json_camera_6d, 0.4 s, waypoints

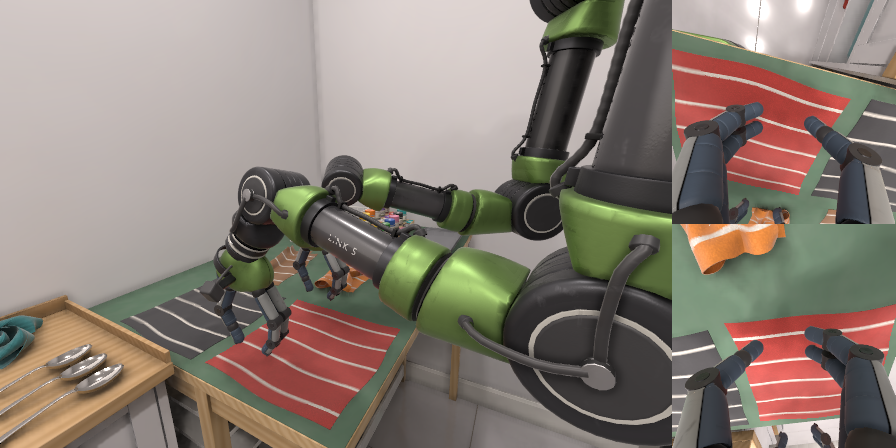R -31 133 654, 7 97 23, 84 7 -55, 46, tips 0 -32 145, 12 31 147, -12 31 147. L -129 179 490, 7 97 23, -92 -3 39, 45, tips 0 31 146, 12 -31 147, -12 -31 147. Base. Camera 1127, -4 -97 -25
{"right": {"position": [-0.031, 0.133, 0.654], "rotation": [0.546, -0.230, 0.805, 0.835, 0.074, -0.545], "gripper": 0.046, "thumb": [0.000, -0.032, 0.145], "index": [0.012, 0.031, 0.147], "middle": [-0.012, 0.031, 0.147]}, "left": {"position": [-0.129, 0.179, 0.490], "rotation": [-0.384, 0.240, -0.892, -0.921, -0.027, 0.389], "gripper": 0.045, "thumb": [0.000, 0.031, 0.146], "index": [0.012, -0.031, 0.147], "middle": [-0.012, -0.031, 0.147]}, "base": [0.000, 0.000, 0.000]}

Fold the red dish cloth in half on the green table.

{"right": {"position": [0.010, 0.159, 0.620], "rotation": [0.562, -0.224, 0.796, 0.825, 0.092, -0.557], "gripper": 0.047, "thumb": [0.000, -0.032, 0.145], "index": [0.012, 0.031, 0.147], "middle": [-0.012, 0.032, 0.147]}, "left": {"position": [-0.095, 0.204, 0.463], "rotation": [-0.409, 0.241, -0.880, -0.911, -0.050, 0.410], "gripper": 0.045, "thumb": [0.000, 0.031, 0.146], "index": [0.012, -0.031, 0.147], "middle": [-0.012, -0.031, 0.147]}, "base": [0.000, 0.000, 0.000]}
